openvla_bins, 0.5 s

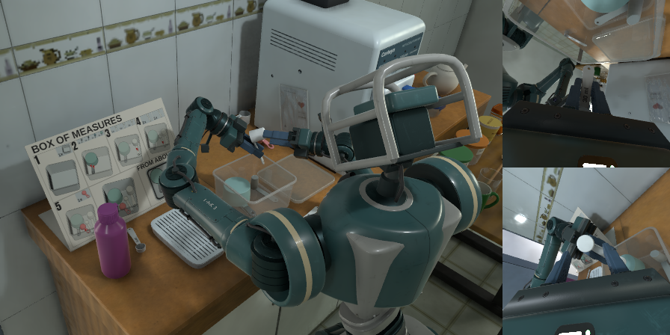R 56 -84 1313, -93 -14 34, 31 22 93, 60. L 22 -49 1359, 79 52 33, 4 -58 81, 19. Base. Camera 956, 6 -80 -59

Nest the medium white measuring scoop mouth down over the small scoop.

110 126 133 129 129 129 138 128 128 128 128 128 128 24 128 128 128
